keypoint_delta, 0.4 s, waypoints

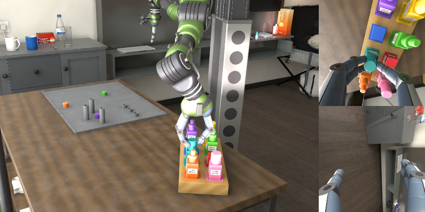R -66 349 2175, -33 77 54, -40 -63 66, 126, tips 0 -75 146, 12 74 147, -12 74 147. L 111 467 923, -2 100 0, 99 2 10, 18, tips 0 16 144, 12 -19 146, -12 -18 146. Base. Camera 574, 1 36 93, 100 -2 0

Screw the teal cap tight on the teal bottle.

R500500500 L499501499486500495515501505t500484493i500513496m500513496 B500500500
